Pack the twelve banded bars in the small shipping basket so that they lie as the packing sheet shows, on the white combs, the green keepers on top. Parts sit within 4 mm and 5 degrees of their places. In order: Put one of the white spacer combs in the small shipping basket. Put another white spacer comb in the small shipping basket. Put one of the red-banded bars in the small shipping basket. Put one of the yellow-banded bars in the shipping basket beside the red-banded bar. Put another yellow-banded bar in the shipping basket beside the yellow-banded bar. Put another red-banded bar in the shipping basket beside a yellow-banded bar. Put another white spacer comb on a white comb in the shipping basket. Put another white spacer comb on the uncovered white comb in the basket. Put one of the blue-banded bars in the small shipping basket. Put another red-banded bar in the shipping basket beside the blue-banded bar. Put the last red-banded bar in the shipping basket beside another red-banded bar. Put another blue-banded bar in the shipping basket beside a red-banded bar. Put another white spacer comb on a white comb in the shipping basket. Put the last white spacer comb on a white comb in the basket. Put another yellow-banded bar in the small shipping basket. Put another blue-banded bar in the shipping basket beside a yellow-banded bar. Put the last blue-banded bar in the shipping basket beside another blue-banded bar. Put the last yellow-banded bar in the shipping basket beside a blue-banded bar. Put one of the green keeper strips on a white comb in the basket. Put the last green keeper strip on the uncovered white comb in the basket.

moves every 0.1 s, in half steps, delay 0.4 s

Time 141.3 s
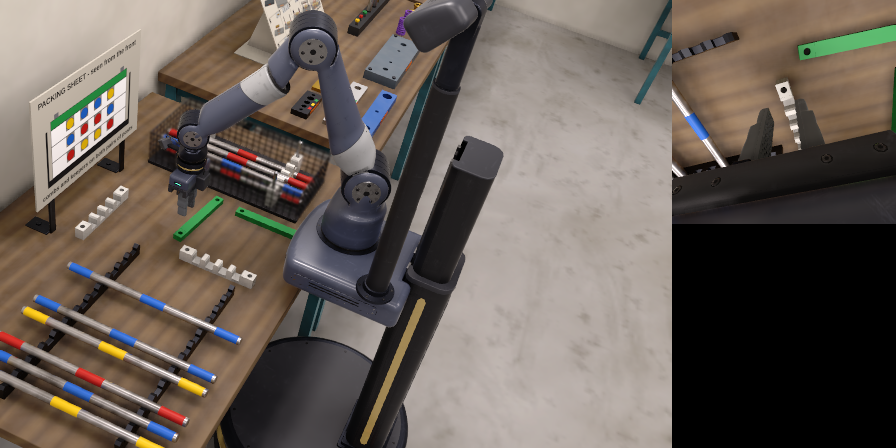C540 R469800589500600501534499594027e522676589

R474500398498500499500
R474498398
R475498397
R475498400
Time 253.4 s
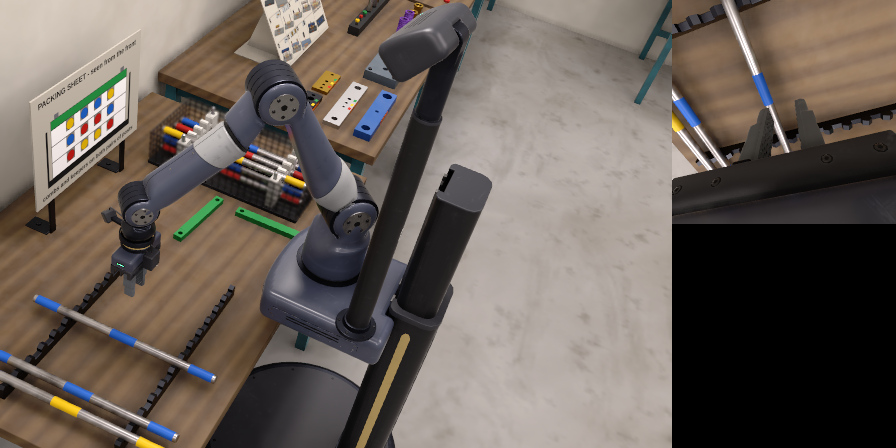C540 R453800518500600501535499594027e508681543

hold
hold
hold
hold
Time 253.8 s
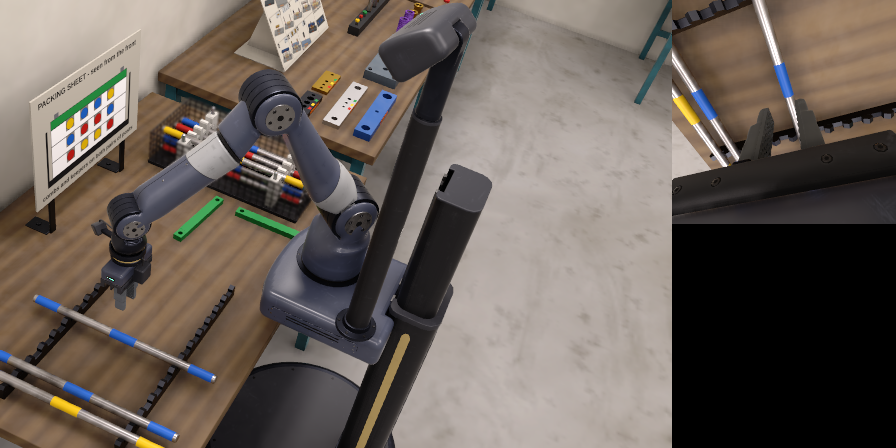C540 R451800511500600500535500594027e506684538

R502498504
hold
R502498504
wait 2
R500514500500500500513
R500534500
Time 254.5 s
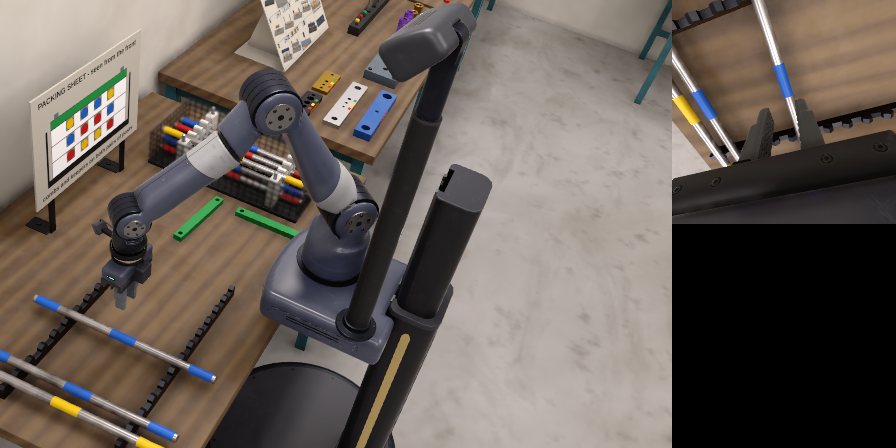C540 R451800511500600500535500594027e506683538

R500562500
R501580498500498500500
R501582498
R502574501
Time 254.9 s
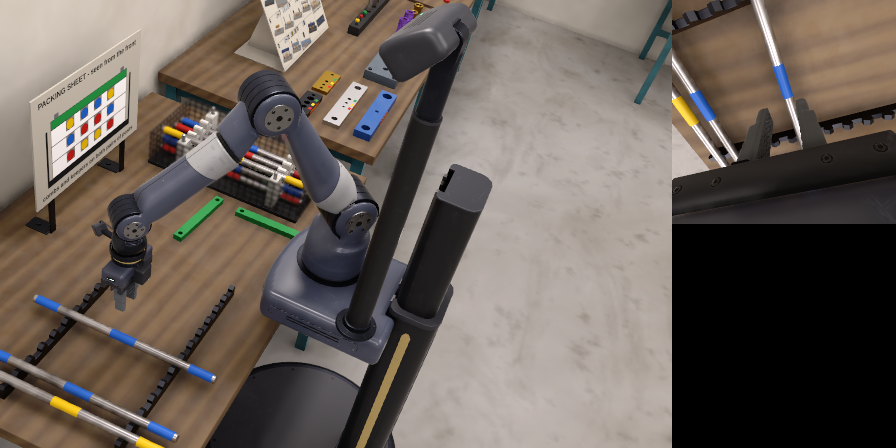C540 R451802511500600500535500594033e506684538

R502560504
R502548501
R502536501
R502526501
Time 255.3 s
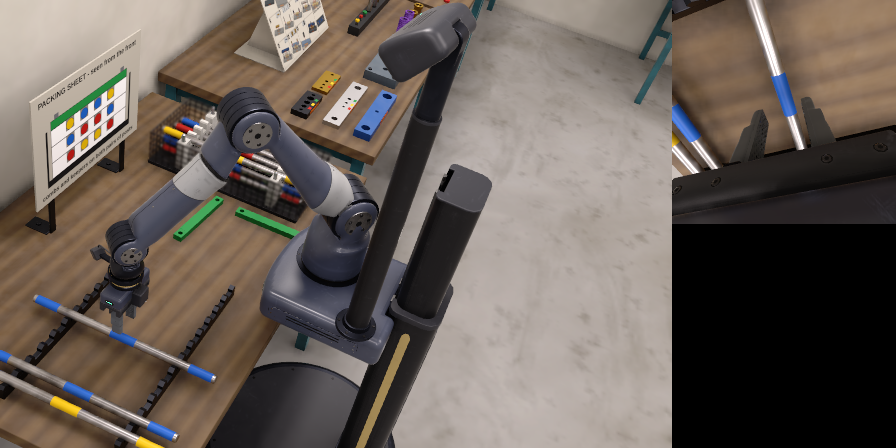C540 R451819510500600500534500594040e498692534

R502514501
hold
R502498501
hold
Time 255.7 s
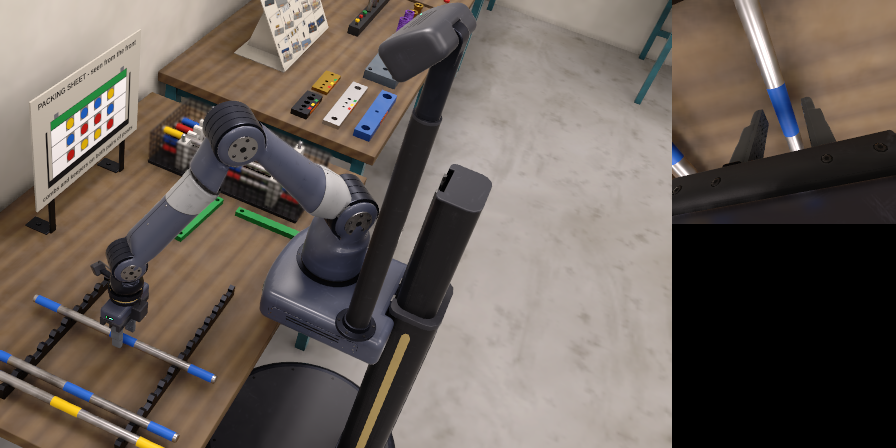C540 R451829511500600500534500594040e493699531

R502498501500500500460
hold
hold
hold
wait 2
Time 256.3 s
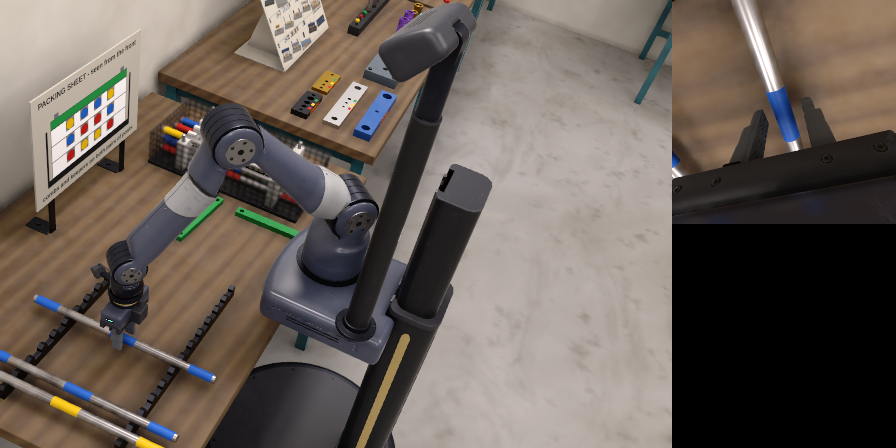C540 R451830511500600500534500594038e492700531

R502496501
R502480501
R502458501
R500430500
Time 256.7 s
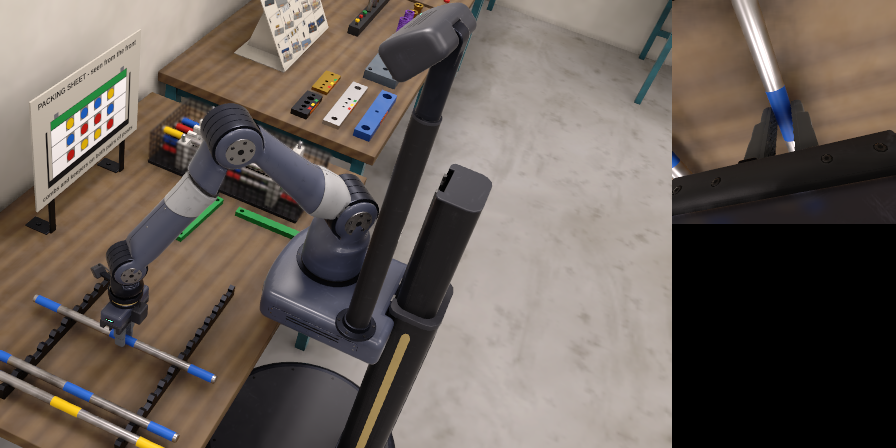C540 R451830511500600500534500594019e492700531

R502410501
R500424500
R500450500
R502476501
R502488501
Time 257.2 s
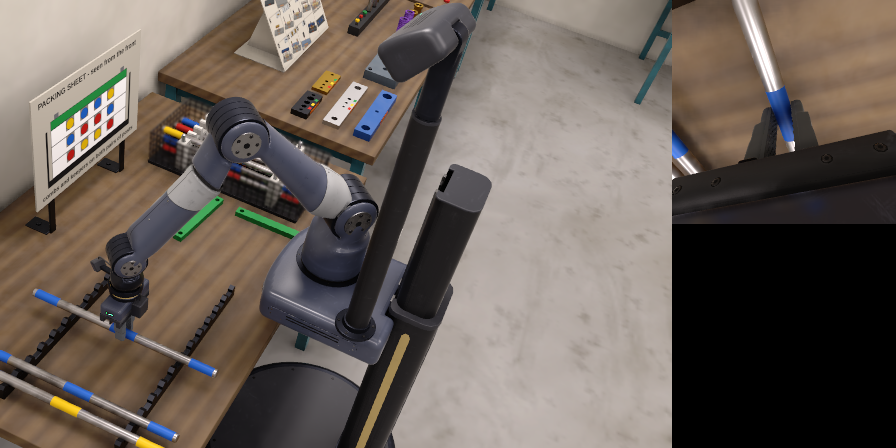C540 R451823511500600500534500594019e495696533

hold
hold
R502472501
R503450507
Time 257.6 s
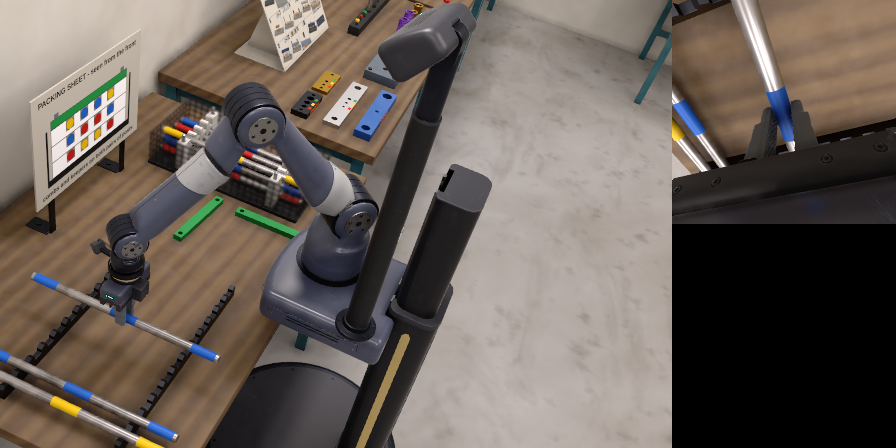C540 R451812511500600500534500594019e500690535

R508422520
R512406538
R517406559
R522420579
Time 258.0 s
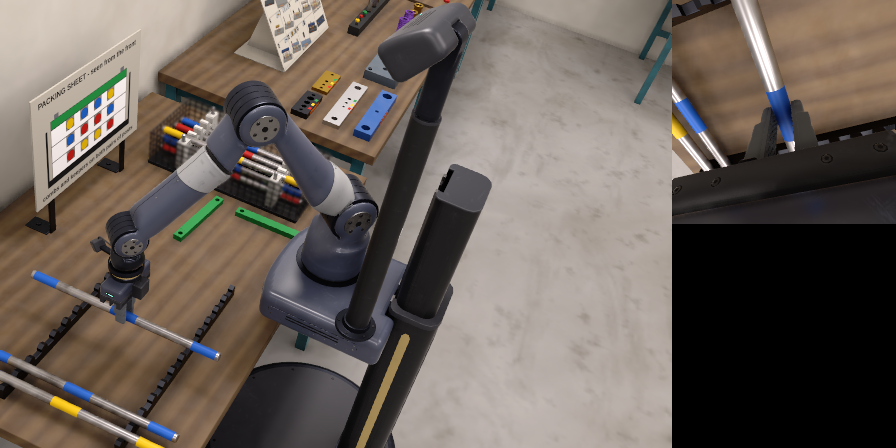C540 R451809511500600500534500594019e501689535

R528438593
R529452601
R530464607
R532472608
